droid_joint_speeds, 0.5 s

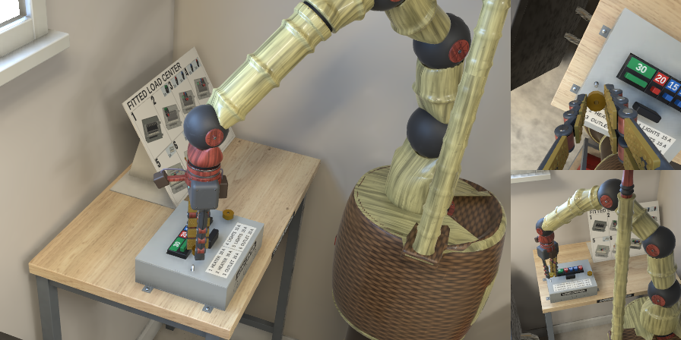R joints -52 13 30 90 0 46 -165, 383 449 133, 0 0 -100, 60 -80 0, 24. Torso joints 266. Camera -97 1357 975, 32 -78 -53, -90 -43 10

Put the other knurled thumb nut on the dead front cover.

[0.01, 0.08, 0.02, -0.05, 0.00, -0.05, -0.01, 0.89, 0.000]
